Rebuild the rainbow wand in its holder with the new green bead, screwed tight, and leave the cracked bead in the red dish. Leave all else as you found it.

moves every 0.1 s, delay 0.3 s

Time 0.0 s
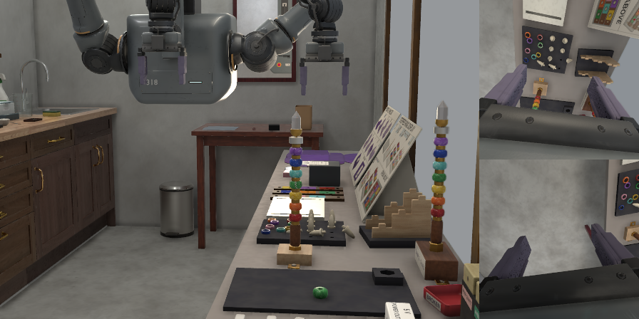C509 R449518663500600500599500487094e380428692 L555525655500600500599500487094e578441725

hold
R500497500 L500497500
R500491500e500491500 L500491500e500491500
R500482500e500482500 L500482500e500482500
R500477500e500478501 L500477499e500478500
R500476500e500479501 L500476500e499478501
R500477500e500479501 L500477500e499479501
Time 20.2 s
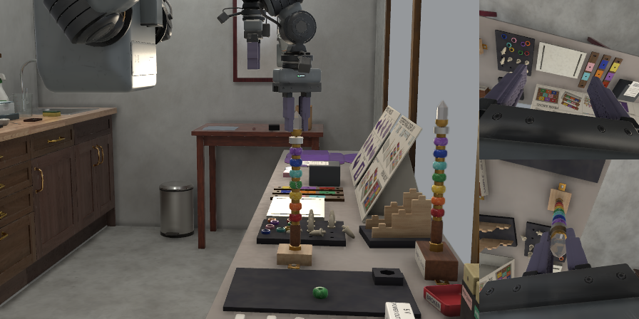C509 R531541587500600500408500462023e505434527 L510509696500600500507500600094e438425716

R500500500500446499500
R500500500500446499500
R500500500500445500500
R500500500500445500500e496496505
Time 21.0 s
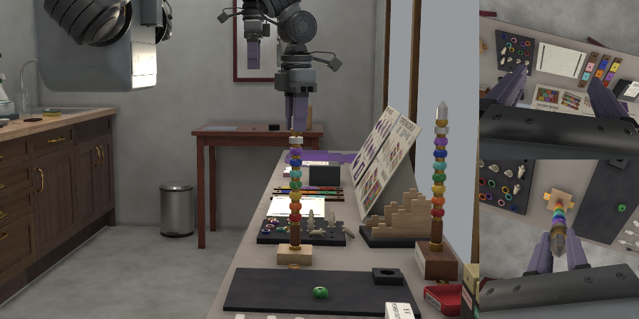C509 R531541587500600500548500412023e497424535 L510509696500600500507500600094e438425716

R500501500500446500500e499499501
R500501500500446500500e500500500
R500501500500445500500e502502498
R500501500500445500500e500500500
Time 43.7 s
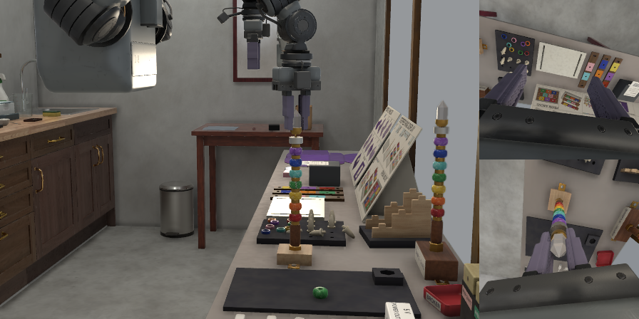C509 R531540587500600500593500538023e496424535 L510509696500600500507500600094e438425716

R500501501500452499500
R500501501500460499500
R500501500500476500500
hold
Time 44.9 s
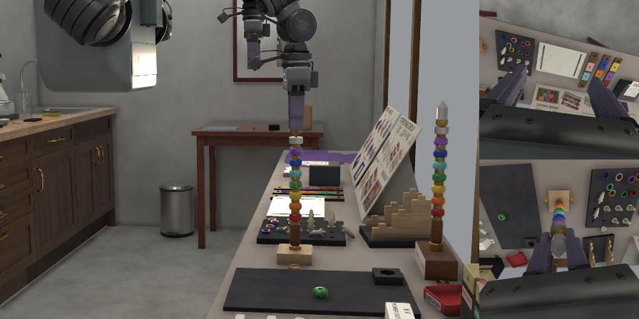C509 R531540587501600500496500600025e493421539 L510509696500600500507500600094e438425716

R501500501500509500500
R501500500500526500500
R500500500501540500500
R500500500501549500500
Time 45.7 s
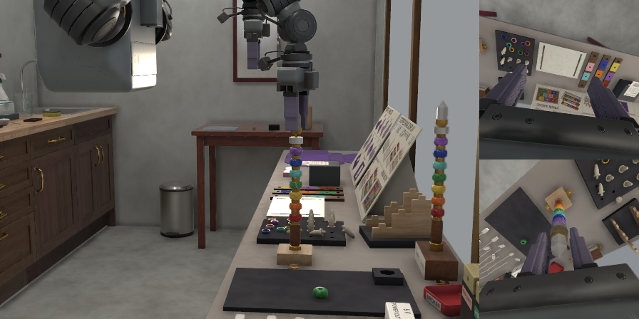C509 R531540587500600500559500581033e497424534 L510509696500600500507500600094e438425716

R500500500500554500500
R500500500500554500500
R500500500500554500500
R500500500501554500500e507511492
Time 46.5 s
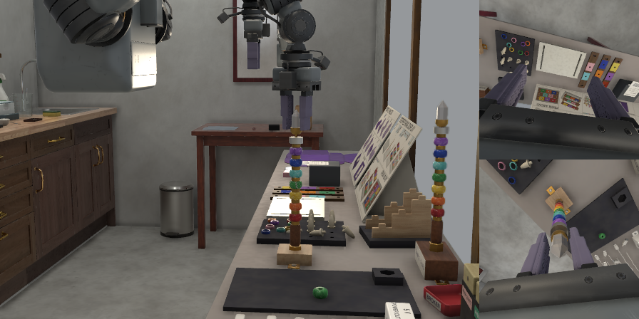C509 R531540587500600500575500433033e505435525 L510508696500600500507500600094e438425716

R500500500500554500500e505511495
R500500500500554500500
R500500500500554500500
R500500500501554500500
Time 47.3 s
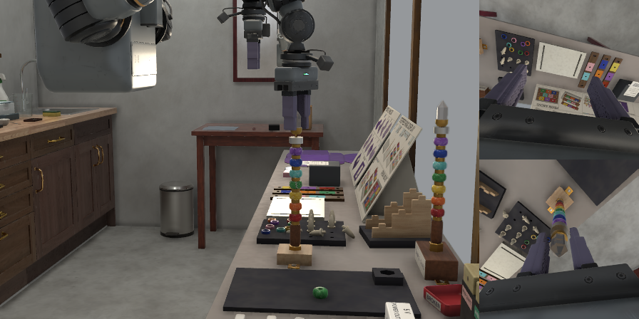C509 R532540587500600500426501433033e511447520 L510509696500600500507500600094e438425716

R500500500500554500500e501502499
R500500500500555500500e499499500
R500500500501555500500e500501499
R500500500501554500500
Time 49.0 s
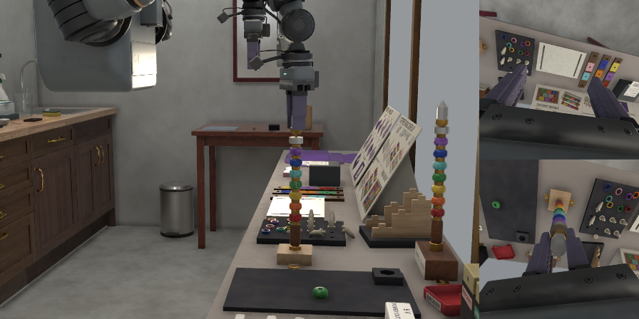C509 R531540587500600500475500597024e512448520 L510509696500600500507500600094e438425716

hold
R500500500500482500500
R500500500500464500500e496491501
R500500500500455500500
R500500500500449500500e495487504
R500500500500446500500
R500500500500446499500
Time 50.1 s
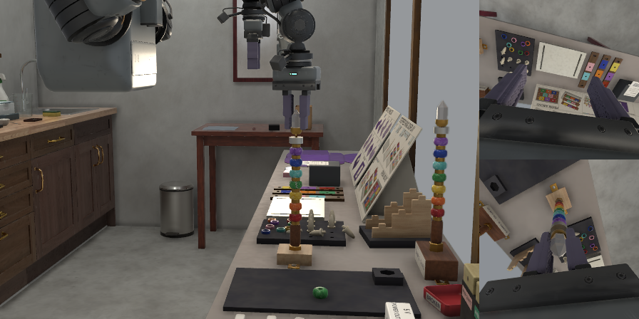C509 R531540587500600500403500524023e509441522 L510509696500600500507500600094e438425716

R500501500500446499500
R500501500500446499500
R500501500500446499500e491487510
R500501500500446500500
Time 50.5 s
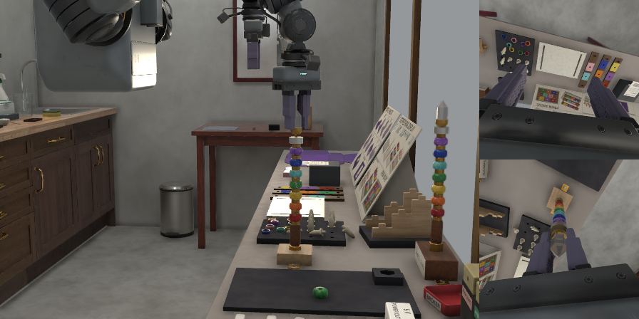C509 R531540587500600500418500443023e505435525 L510509696500600500507500600094e438425716

R500501500499446500500
R500501500500446500500e490487512
R500501500500446500500
R500501500500446499500
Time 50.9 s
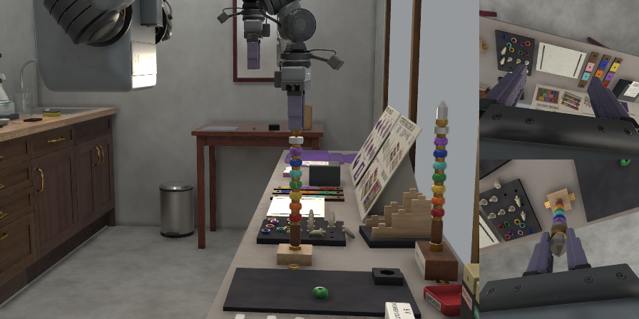C509 R531540587500600500487500401023e502429529 L510509696500600500507500600094e438425716

R500501500500445499500e495495505
R500501500500446500500e498498503
R500501500500446500500e499500501
R500501500500446500500e501501500
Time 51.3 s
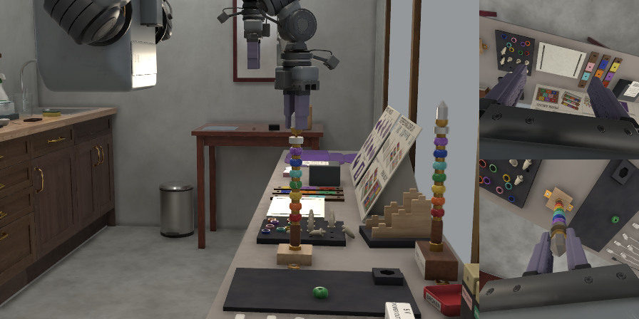C509 R531540587501600500565500424023e497424534 L510508696500600500507500600094e438425716

R500501500499446500500e500500501
R500501500499446500500e501501500
R500501500500446500500e499500500
R500501500500446500500e499499500
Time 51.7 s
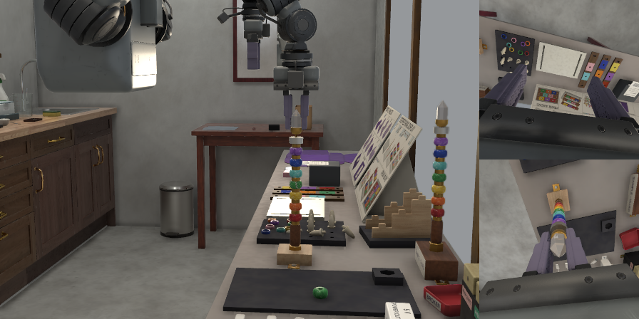C509 R531540587500600500600500497023e496423535 L510509696500600500507500600094e438425716

R500501500500446500500
R500501500500447500500
R500501500500452500500
R500501500500460500500
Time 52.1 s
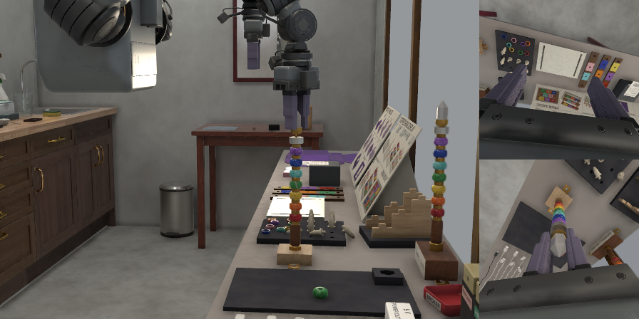C509 R531540587500600500569500572023e496423536 L510509696500600500507500600094e438425716

R500501500500476499500
hold
R500501500500499500500
hold
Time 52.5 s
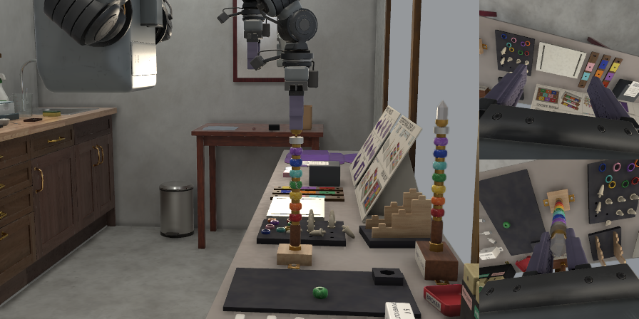C509 R532540587500600500504500600023e493420540 L510509696500600500507500600094e438425716

R500500500
R500498500
R500496500
R500494500
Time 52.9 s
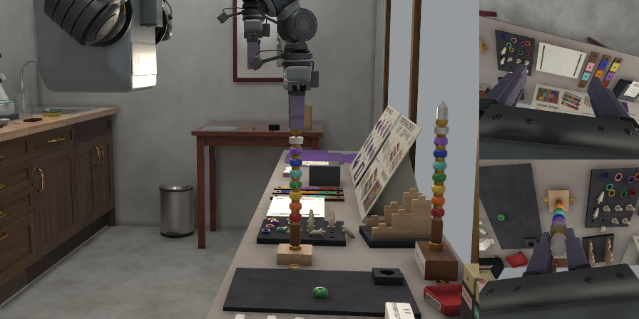C509 R531540587500600500496500600023e492420540 L510509696500600500507500600094e438425716

R500495500
R500497500
hold
hold
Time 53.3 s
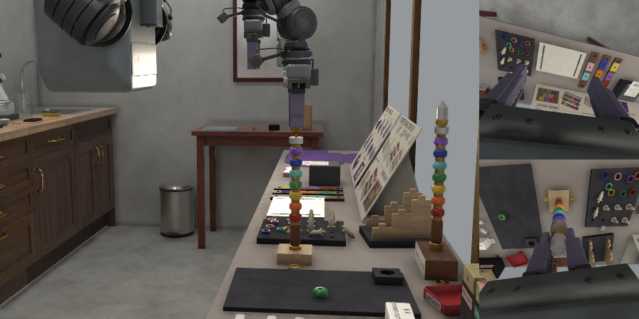C509 R531538587501600500496500600023e491419540 L510509696500600500507500600094e438425716

hold
R500495500
R500490499500502500500
R502491495500507500500
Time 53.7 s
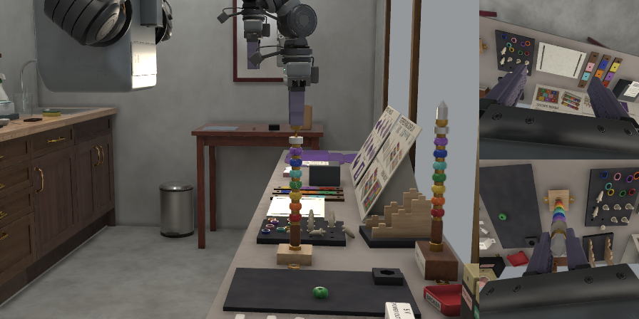C509 R531538587500600500497500600023e491419540 L510509696500600500507500600094e438425716

R505495490500514500500
R508504484500524500500
R511513479500532500500
R514522474500539500500e527527467
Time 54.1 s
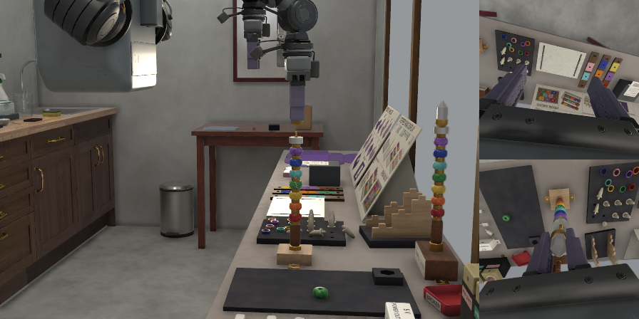C509 R532535586501600500505500600023e490417538 L510509696500600500507500600094e438425716

R515527470500545500500e535542453
R515531469500548500500e532549453
R514533471500549500500e522544464
R513535473500549500500
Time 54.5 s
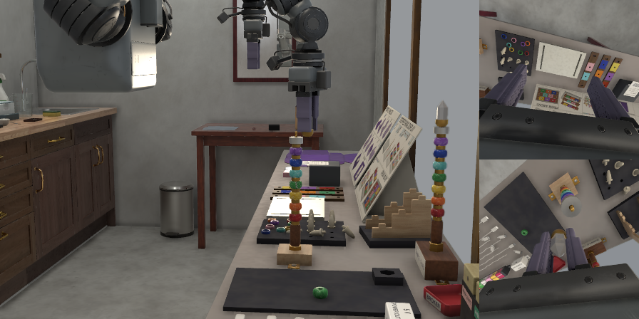C509 R537542576500600500555500583023e497424528 L510508696500600500507500600094e438425716

R512536475500548499500e513539476
R512537476500548499500e511542476
R512538476500549500500e508541480
R512538476500549500500
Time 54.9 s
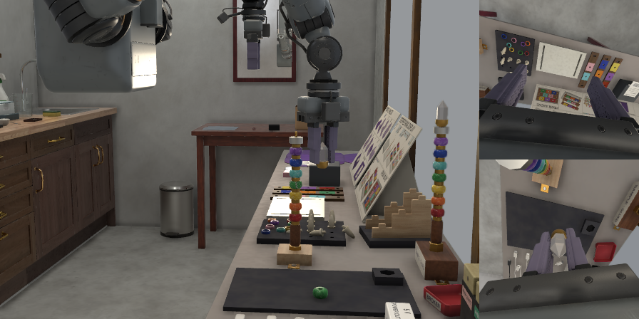C509 R544557563500600500597500523023e508444512 L510509696500600500507500600094e438425716

R512538477500549499500
R511538477500549499500
R511538477500548500500
R510538480500543500500
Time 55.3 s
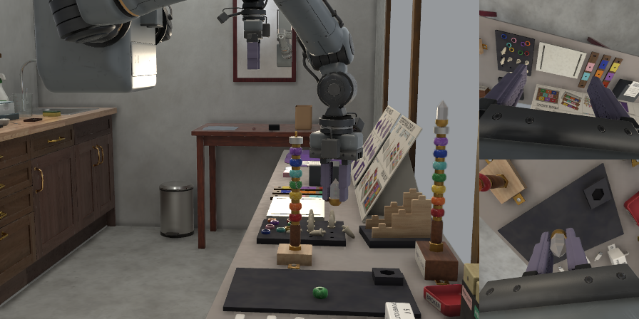C509 R549574552500600500586500449023e512462502 L510509696500600500507500600094e438425716

R509538483500537499500
R506537488500525499500
R503533493500514500500
R501524498500506500500
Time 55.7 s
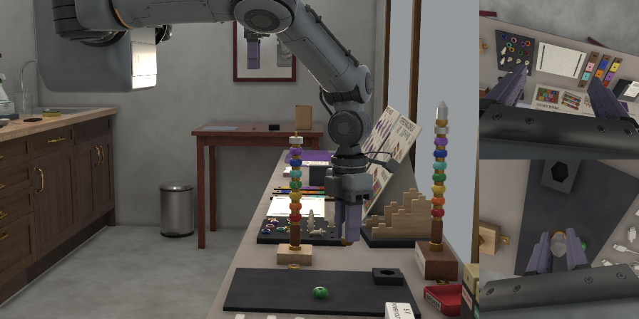C509 R554591543500600500533500406023e513478498 L510508696500600500507500600094e438425716

R501515500
hold
R500501500
hold
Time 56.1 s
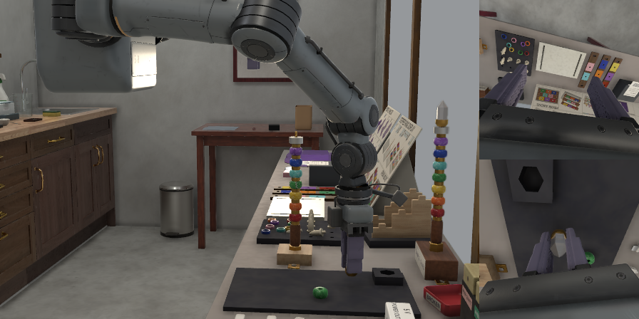C509 R555604540500600500514500401023e512489499 L510509696500600500507500600094e438425716

hold
R500502501e500497502
R500505500
R501508500
R500509500
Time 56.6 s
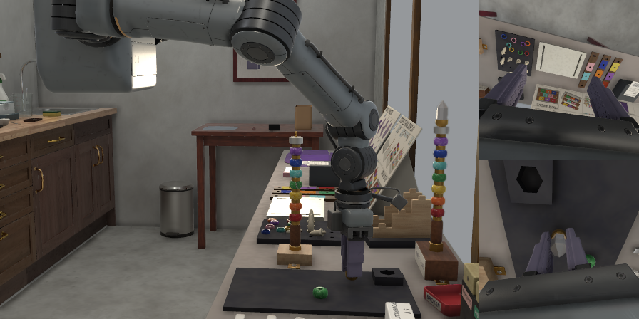C509 R555605540500600500514500401023e512491499 L510509696500600500507500600094e438425716

R500508500
R500507500
R500504500
hold
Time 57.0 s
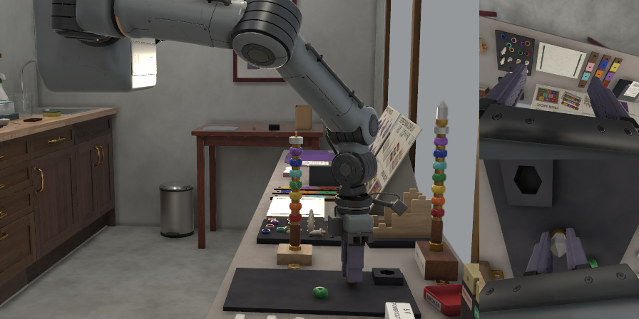C509 R555608540500600500515500401023e513492501 L510509696500600500507500600094e438425716

hold
R500502500
R500500500500500500519
hold
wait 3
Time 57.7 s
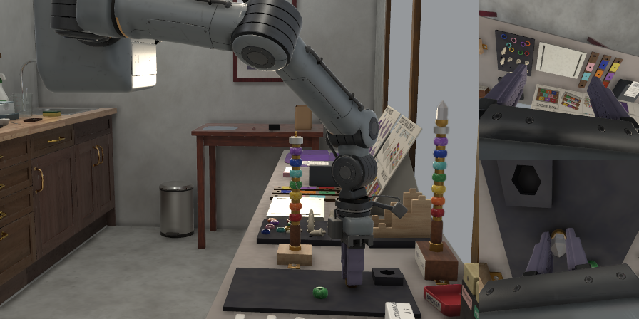C509 R555609540500600500515500401023e513493501 L510509696500600500507500600094e438425716

hold
hold
hold
R500494500
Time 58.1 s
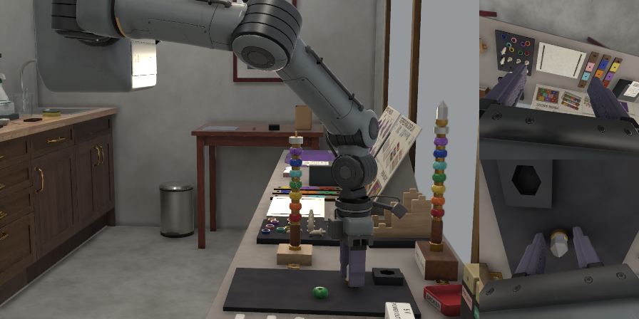C509 R555609540500600500515500401042e513493501 L510508696500600500507500600094e438425716

R500487500
R500476500
R499467501500503500500
R498459505500512500500
R495455510500523500500
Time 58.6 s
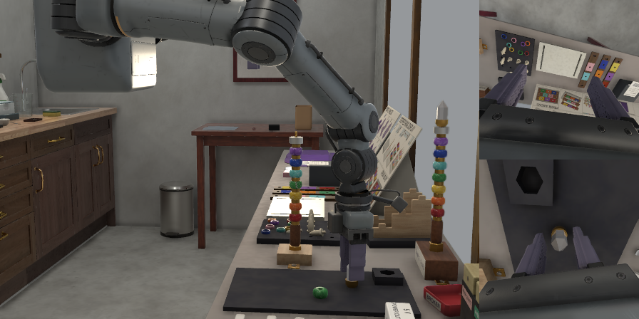C509 R555605540500600500514500401042e513491500 L510509696500600500507500600094e438425716

R492454516500536500500e498480493
R490455520500545500500
R489455522501550501500
R489455522501551501500e500476503
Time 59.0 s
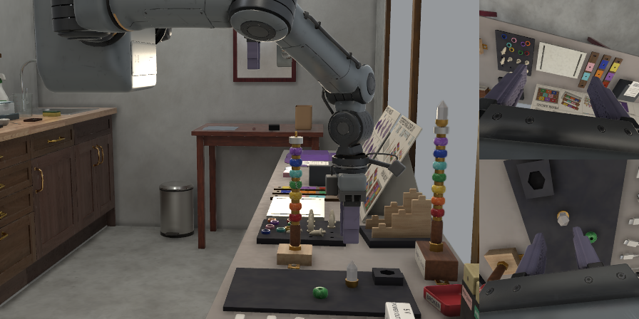C509 R554586543501600500488500401042e511482495 L510509696500600500507500600094e438425716

R489456522500551501500e501457513
R490456522500551500500e499453516
R489456522500552501500e497461514
R489456523500552501500e496465515
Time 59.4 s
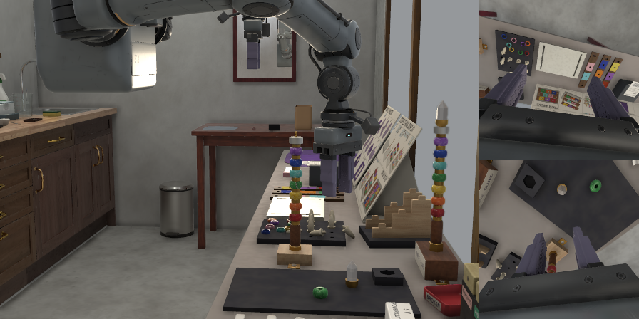C509 R549566553501600500423501436042e511473494 L510508696500600500507500600094e438425716

R488459525500552500500e495466517
R486464527500551500500e494468519
R485471530501551501500e497479520
R484479534501551501500e499484523
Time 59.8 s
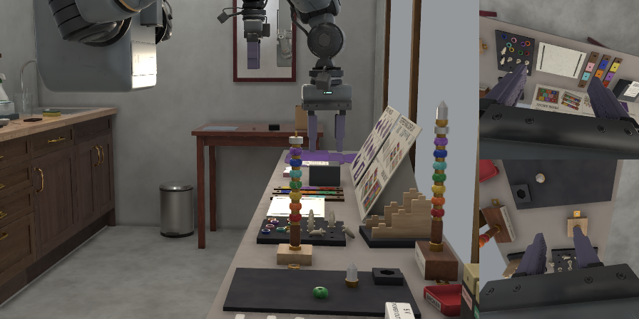C509 R544546563501600500401501510042e510455501 L510508696500600500507500600094e438425716

R483489535500547500500e502492525
R483498534500541500500e506503523
R486508527501531501500e508511518
R492517518501521500500
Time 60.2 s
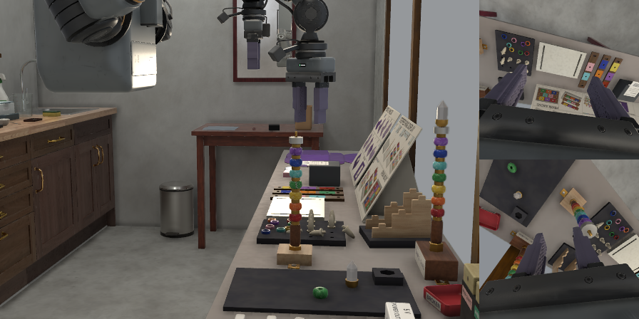C509 R537535577501600500436501577042e508444510 L510508696500600500507500600094e438425716

R496524509500511500500
R498525503500504500500
R500520501
R500514500500500500460
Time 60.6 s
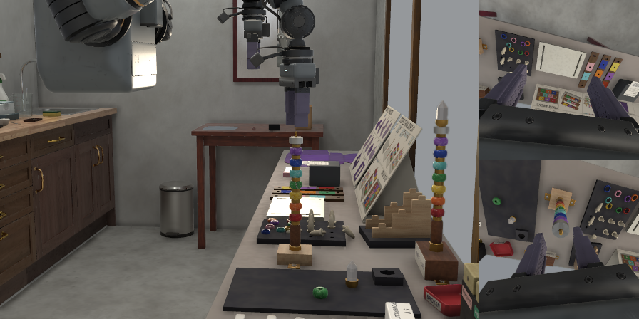C509 R532538587500600500471500596042e511447519 L510509696500600500507500600094e438425716

R501507500500500500460
R500502500500500500460
R500500500500500500465
hold
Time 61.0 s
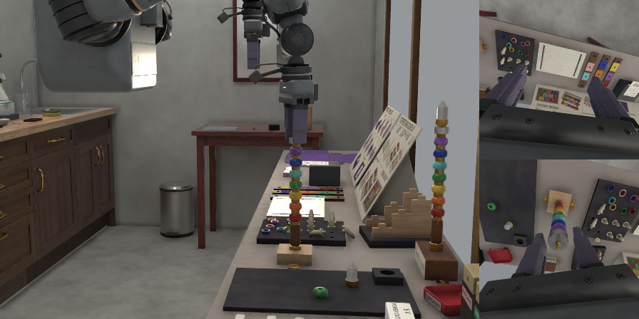C509 R531548588500600500475500597042e513453521 L510509696500600500507500600094e438425716

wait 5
R500500500500483500500
R500500500500464500500e497489502
R500500500500453500500
R500500500500448500500e495486505
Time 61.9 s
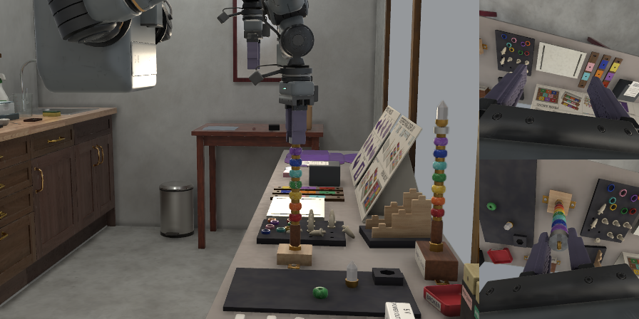C509 R531548588500600500475500597028e514453521 L510509696500600500507500600094e438425716

R500500500500446500500
R499500500500446500500
R499500500500445500500e494485507
R500500500500445500500
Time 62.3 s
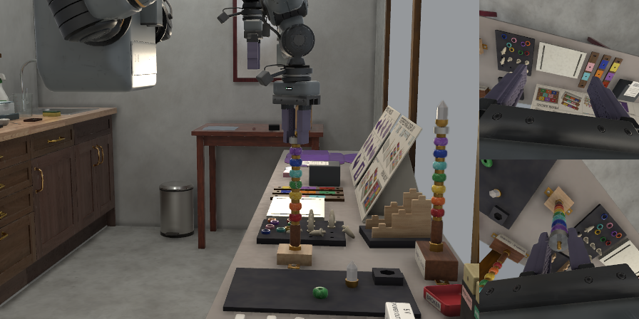C509 R531548588500600500421500561028e512448522 L510509696500600500507500600094e438425716

R500500500500446500500
R500500500500446500500e492486509
R500500500500446500500
R500500501500446500500
